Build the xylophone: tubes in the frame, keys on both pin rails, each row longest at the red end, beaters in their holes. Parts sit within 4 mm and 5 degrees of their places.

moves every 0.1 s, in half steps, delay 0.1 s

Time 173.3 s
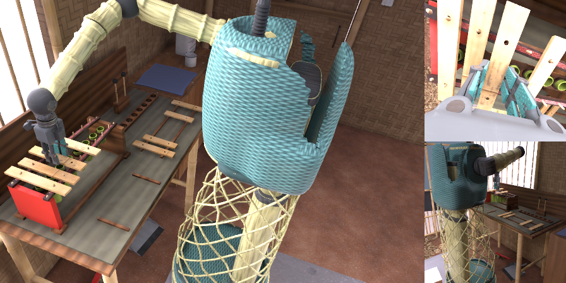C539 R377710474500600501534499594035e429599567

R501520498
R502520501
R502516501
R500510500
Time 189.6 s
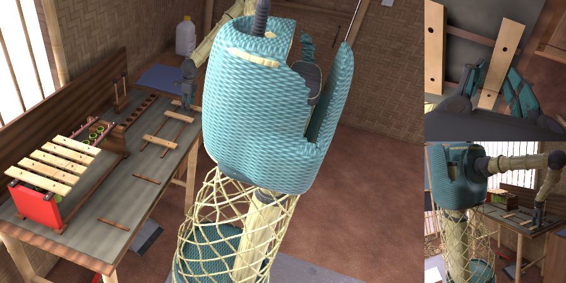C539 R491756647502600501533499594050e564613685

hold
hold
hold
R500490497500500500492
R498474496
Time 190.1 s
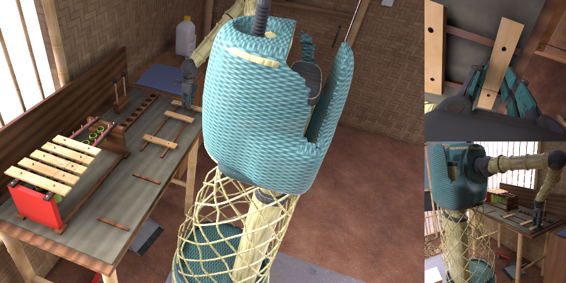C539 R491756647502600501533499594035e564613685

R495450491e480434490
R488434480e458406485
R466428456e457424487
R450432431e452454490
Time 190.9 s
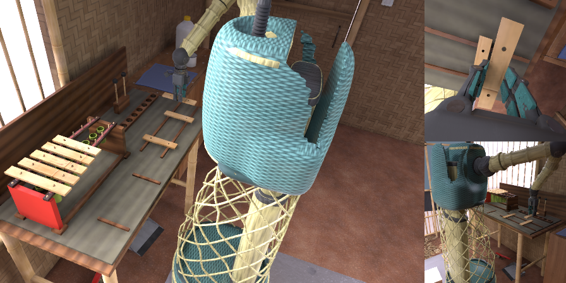C539 R478734628502600502534498594035e545594681

R428468401
R429468399
R426468400
R426470402
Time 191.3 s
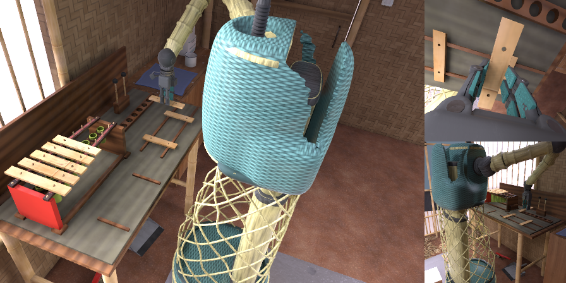C539 R462727608501600502534498594035e517587673

R426470402
R426468402e405476439
R425468401e413478440
R426468402
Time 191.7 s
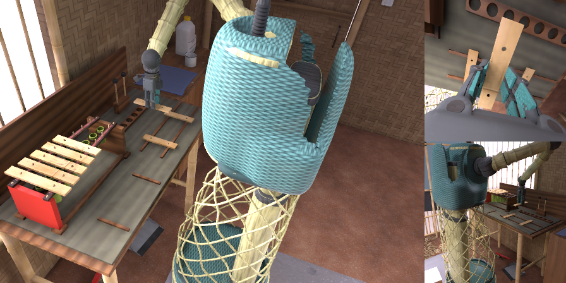C539 R447720587501600502534498594035e492581660

R428468401
R426468402
R426468402
R428468404
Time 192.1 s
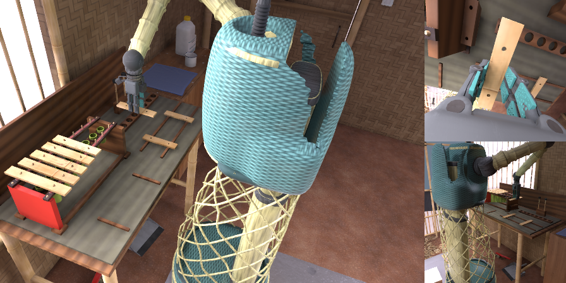C539 R431713566501600502534498594035e474577644

R428470404
R426470402
R428470404e448498430
R428468404e451502429
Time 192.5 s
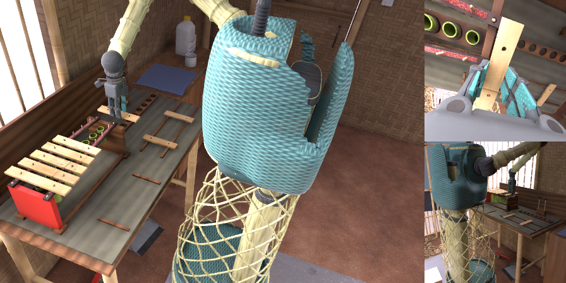C539 R415706545501600501534498594035e460575627

R430472405
R430476405
R435488411
R442504422
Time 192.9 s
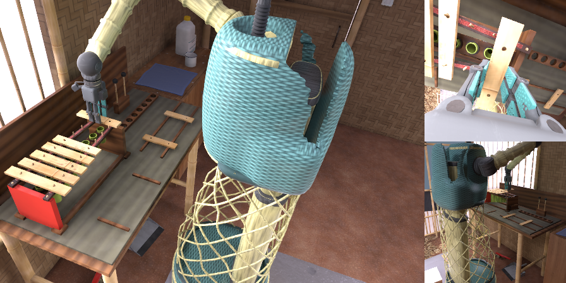C539 R400699524501600501534498594035e448577611

R457524444
R475538468
R488536486
R497526498
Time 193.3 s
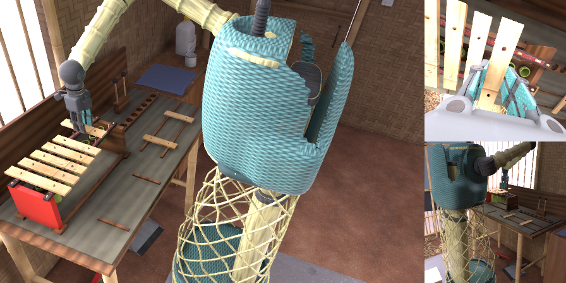C539 R390703511501600501534498594035e441582598

R502514501
R502508501
hold
hold
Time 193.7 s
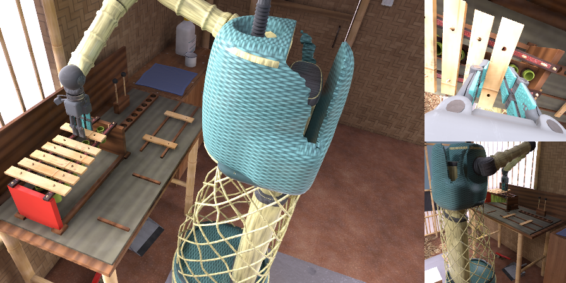C539 R390706511501600501534499594035e440584597

R502506501500502500500
R503510500
R503514500
R503514500500502500500
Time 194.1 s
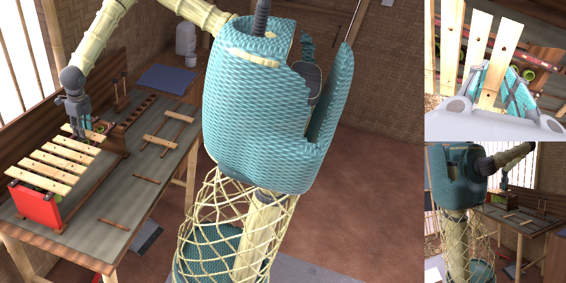C539 R390708511501600501534499594035e439585597

R501514498
R501516498
R500518500
R500520500
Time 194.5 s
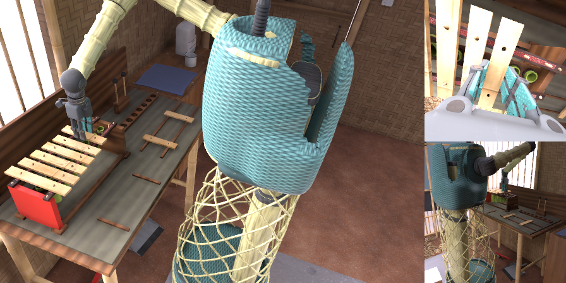C539 R390710511501600501535499594035e439586597

R500520500
R500516500
R500508500
hold
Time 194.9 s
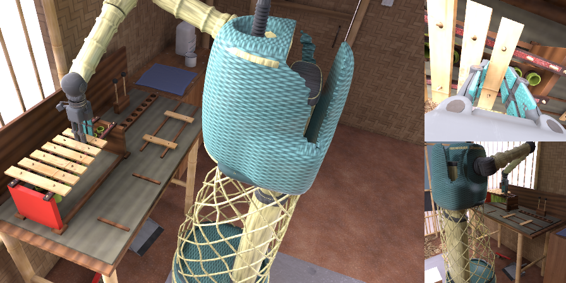C539 R390714511501600501535499594035e438588596

hold
R500506500500500500510
R500506500500500500504
hold
hold
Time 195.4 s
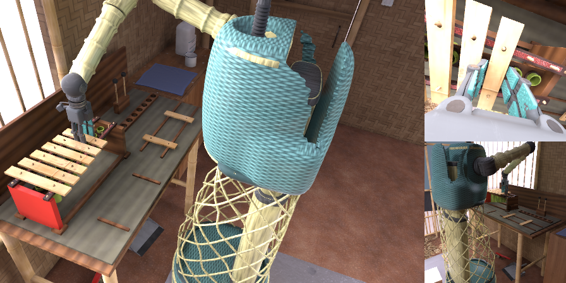C539 R390714511501600501535499594040e438589596

R501492498
R501480498
R503462502
R506442505
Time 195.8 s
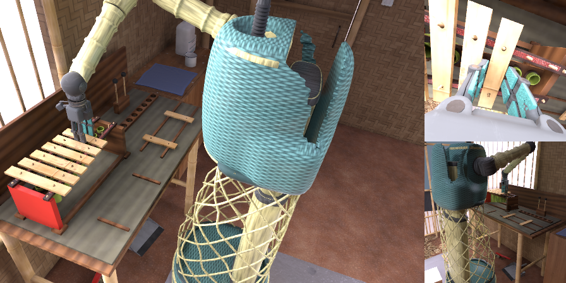C539 R390712511501600501535499594039e438587596

R522434514
R544446532
R568470550500500500510
R587496567
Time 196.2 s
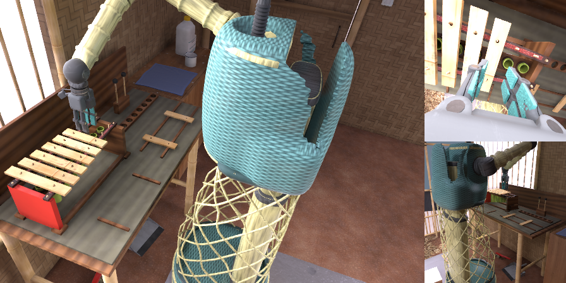C539 R395700514500600501535499594039e444578602

R596518575
R601530576
R600536573501498498500
R598536573
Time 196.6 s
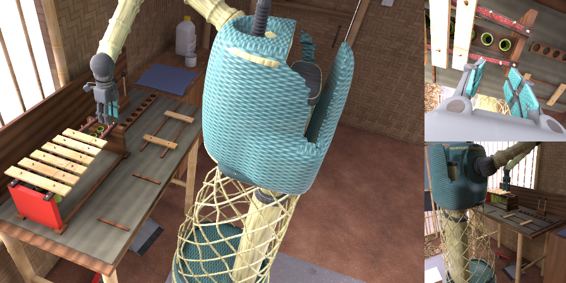C539 R415702529500600501535499594049e454572616

R596540572e545502566
R596546572e542510563
R594554571
R588562566
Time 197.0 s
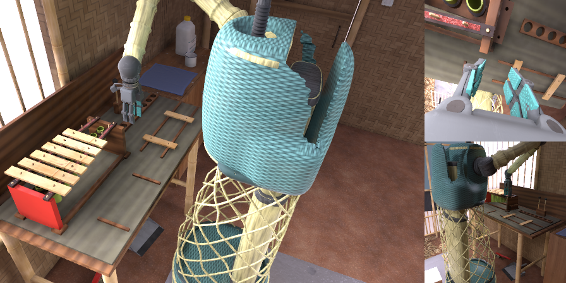C539 R436710545500600501534499594049e463573630

R581574558
R569582551
R557588541
R542592530
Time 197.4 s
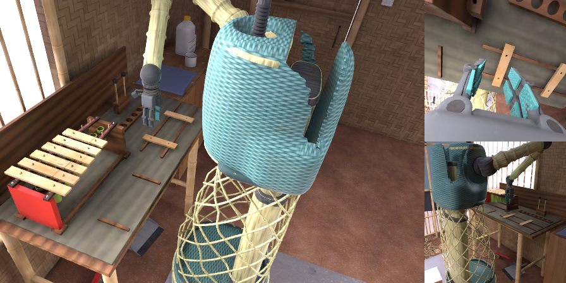C539 R453725558500600501534499594049e467582640

R528588519e490576525
R514572511e491564515
R506554505500500500500
R503536500
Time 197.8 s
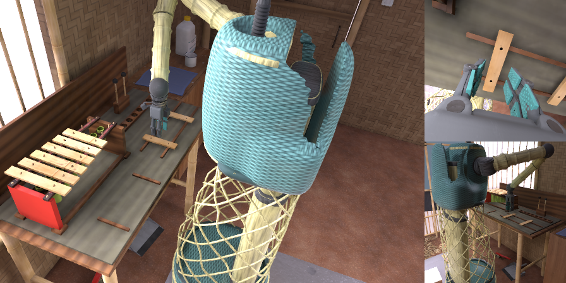C539 R460743563501600501534499594049e465599645

R501520498
hold
hold
hold
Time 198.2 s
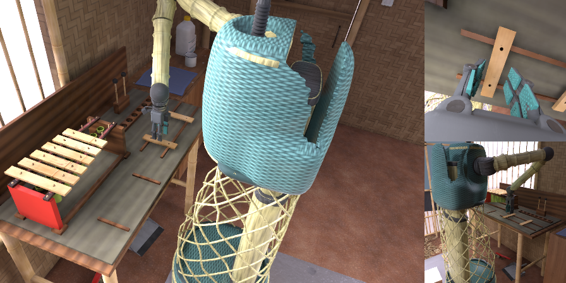C539 R461748563501600501534499594049e463603645

hold
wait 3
R500510497
R500522497
R500530500500498500500
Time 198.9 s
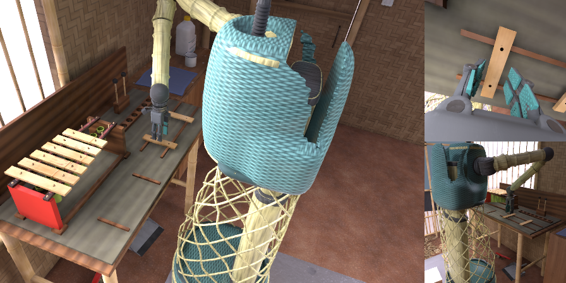C539 R461749563501600501534499594049e463604645

R501534498
R501532498
R500526500
R500516500
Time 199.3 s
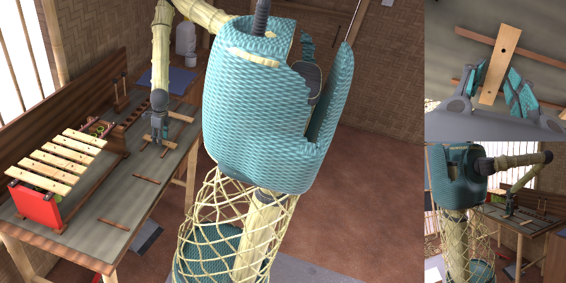C539 R461756563501600501533499594049e461611644

R501506498500500500481
R501502498
hold
hold
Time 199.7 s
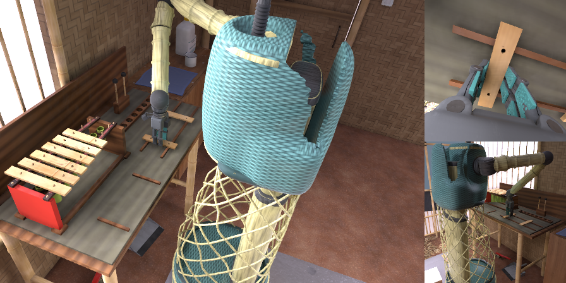C539 R461756563501600501533499594035e461611644

R500500500
R500488500500500500492
R500472500
R497446498
R492422494
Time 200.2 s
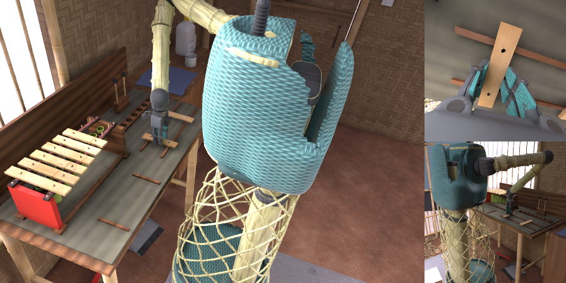C539 R461753563501600501533499594035e462609645

R481402485
R467392477
R449394468
R433404459
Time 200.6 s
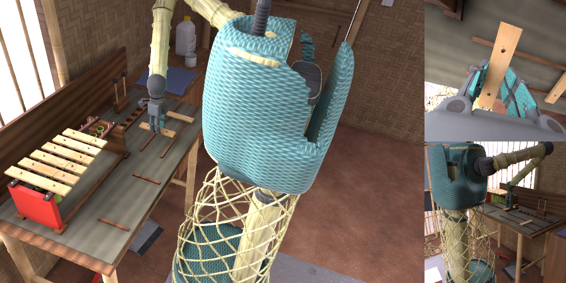C539 R457733561500600501533499594035e466589643

R420416450
R413426445
R406436442
R401442441e479480458
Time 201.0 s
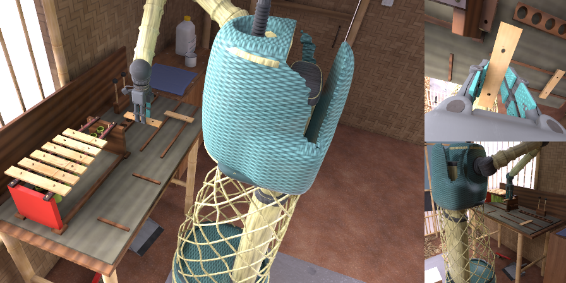C539 R440714551501600501534499594035e465573632

R400450440e475490458
R398454439e470494454
R398462439e467500451
R398468436500502503500e462508448
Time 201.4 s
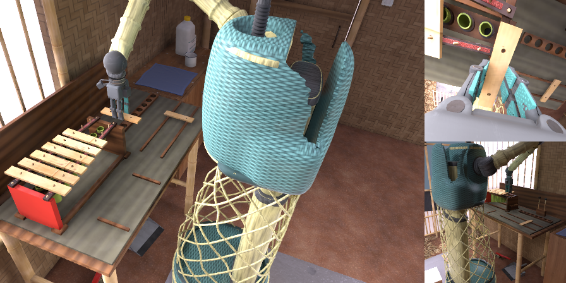C539 R419702538502600501533499594035e459571622

R407488440e459516445
R420508450
R445530467
R468544483
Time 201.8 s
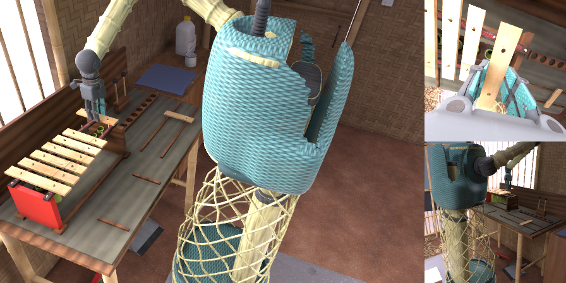C539 R399698525501600501534498594035e449575610

R486542495
R497528500
R500514500
hold
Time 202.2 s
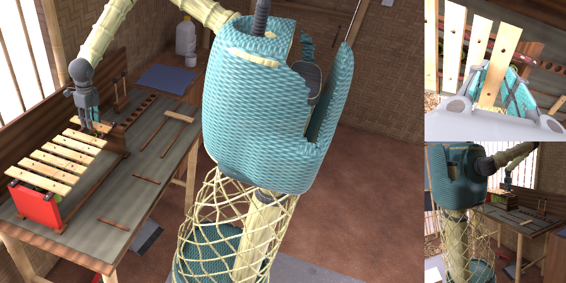C539 R394706523501600501534499594035e445580607

hold
hold
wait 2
R503502500
hold
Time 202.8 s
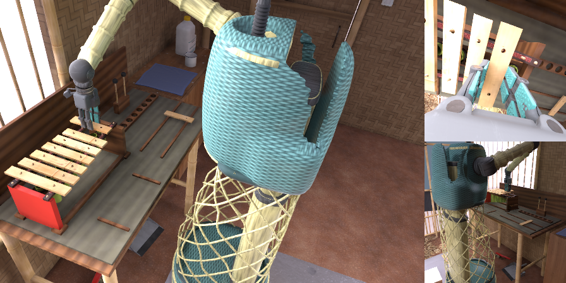C539 R394706523500600501534499594035e445580607

hold
hold
R500508500
R500516500
R500520500
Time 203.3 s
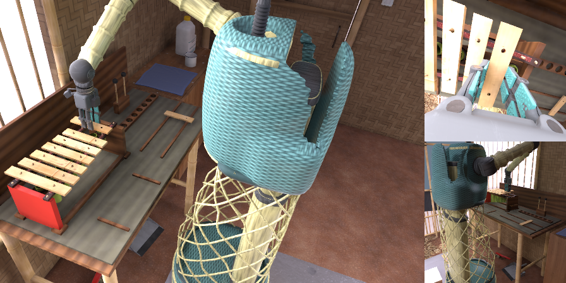C539 R394707523500600501534499594035e445581607

R500520500
R501520498
R501520498
R500520500
